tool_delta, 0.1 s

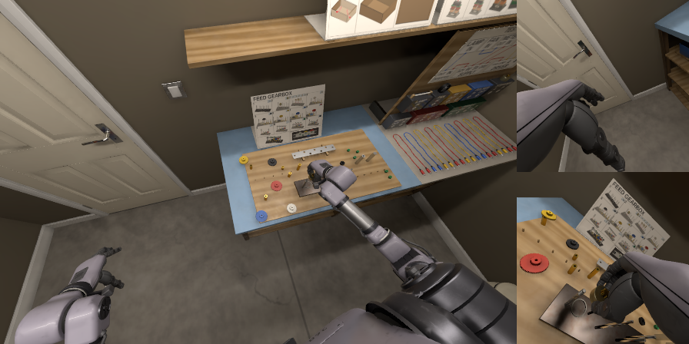R 260 739 372, 2 100 4, -25 -3 97, 26, tips 16 26 124, 22 66 126, 5 67 125, -12 60 122, -31 61 109. L -476 665 -11, 0 100 0, 49 0 -87, 96, tips 15 12 123, 26 -105 124, 5 -106 125, -16 -106 122, -40 -102 103. Base. Head -29 62. Camera 871, 0 88 47, 100 0 0

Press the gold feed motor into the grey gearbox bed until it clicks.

R501499532500500500485t504532488i498478492m500487495r499501500l500501500 L500500500t500500500 B500500500 E500499
